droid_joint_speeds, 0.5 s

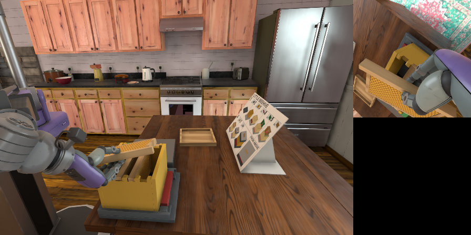R joints 56 96 279 45 -106 59, 594 -481 229, 42 89 -17, 20 -27 -94, 14, tips 15 33 122, 21 61 122, 4 61 123, -12 62 119, -28 65 108. Torso joints 696. Base. Camera 716 -886 494, 8 93 -37, 99 -10 -3

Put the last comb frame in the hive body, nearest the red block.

[-0.09, 0.13, -0.011, -0.13, 0.12, -0.55, 1.00, 0.000, 0.000, 0.000, 0.000, 0.000, 0.000, 0.000, 0.000, 0.000, 0.000, 0.000, 0.000, 0.000, 0.000, 0.000, 0.000, 0.000, 0.000, 0.000]
